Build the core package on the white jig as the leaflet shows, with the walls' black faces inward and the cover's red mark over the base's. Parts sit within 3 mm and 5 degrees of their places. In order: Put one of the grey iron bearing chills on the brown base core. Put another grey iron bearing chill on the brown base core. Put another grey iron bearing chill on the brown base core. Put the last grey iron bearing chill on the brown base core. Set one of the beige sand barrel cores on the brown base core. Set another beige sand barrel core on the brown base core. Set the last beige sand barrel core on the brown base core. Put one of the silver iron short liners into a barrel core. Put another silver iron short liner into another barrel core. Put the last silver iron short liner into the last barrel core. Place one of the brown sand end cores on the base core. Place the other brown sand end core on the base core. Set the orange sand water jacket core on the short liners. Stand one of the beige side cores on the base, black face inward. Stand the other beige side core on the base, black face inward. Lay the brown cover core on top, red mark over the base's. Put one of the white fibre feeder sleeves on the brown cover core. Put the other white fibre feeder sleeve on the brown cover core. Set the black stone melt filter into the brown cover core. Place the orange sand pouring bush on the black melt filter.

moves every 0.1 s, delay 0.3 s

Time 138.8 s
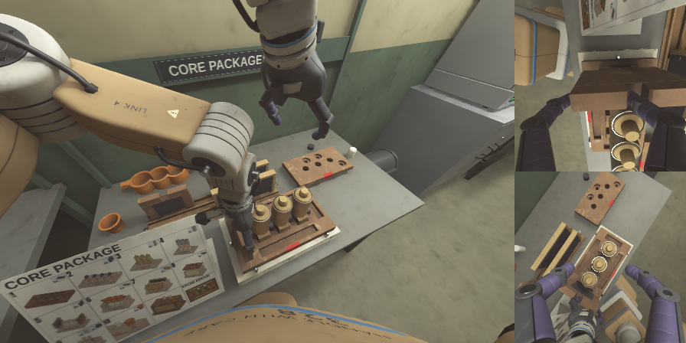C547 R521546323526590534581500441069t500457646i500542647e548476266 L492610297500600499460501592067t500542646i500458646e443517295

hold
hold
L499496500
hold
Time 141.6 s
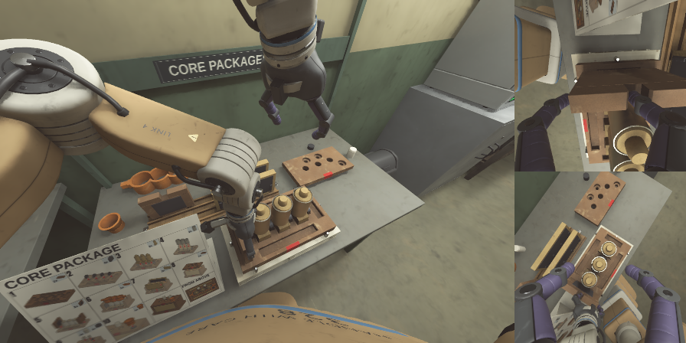C547 R520546323526590535581500441069t500457646i500542647e548476266 L491618298497600503461496592077t500546646i500453646e447522296

L500496499
L500484498500500499500
L498472500499498498500i500499500
L486468508500489497500
L473473519501479495500
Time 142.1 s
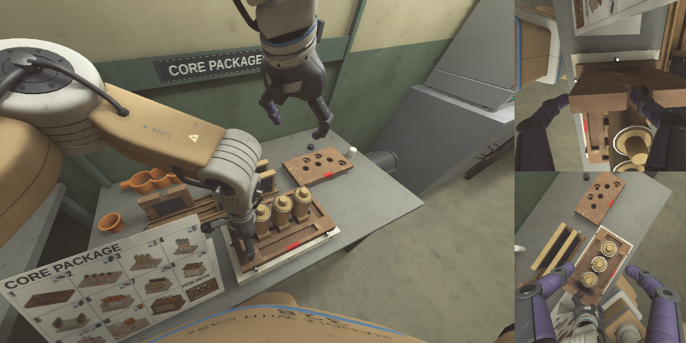C547 R521546323526590535581500441069t500457646i500542647e548476266 L491618298497600503461496592081t500549646i500452646e447521295

L461488527503472494500
L455502532504470495500
L454510533504470496500e455509499
L454512534505471496500
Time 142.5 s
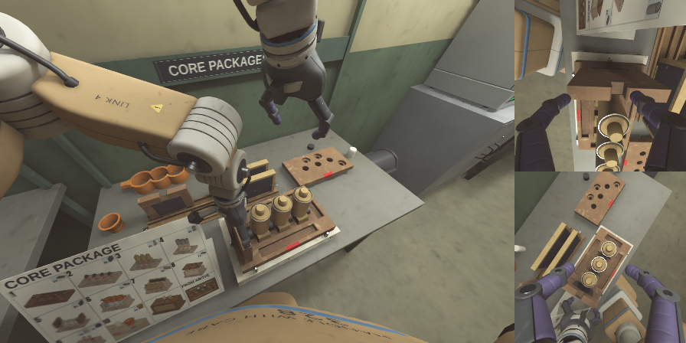C547 R520546323525590535581500441069t500457646i500542647e548476266 L486607302502600504447498585081t500549646i500451646e436515295

L454513534506470496500
L455514533506470497500
L455514534507469498500
L454513534507470499500
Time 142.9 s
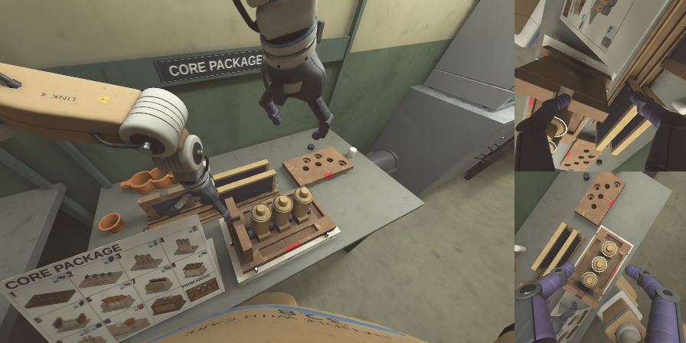C547 R521546323526590535581500441069t500457646i500542647e548476266 L470609314506599510419499559082t500549646i500451646e417519295

L455513533507470499500
L456513534508470500500
L458513533508471501500e496513500
L461511530507474501500e501511502
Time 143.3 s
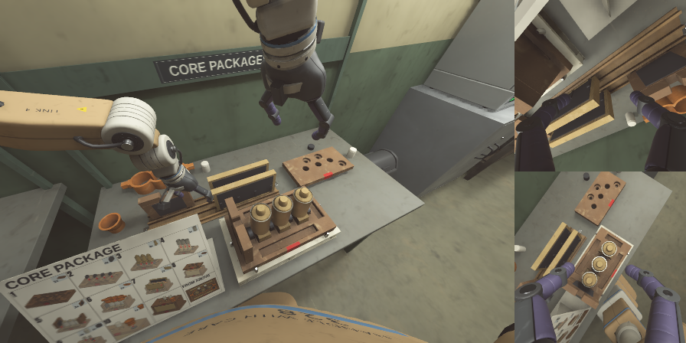C547 R521547323526590535581500441069t500457646i500542647e548476266 L449616331503598521401500514082t500549646i500451646e404525293

L467509526506479502500
L476506520504487501500
L487503511502493501500
L496499503
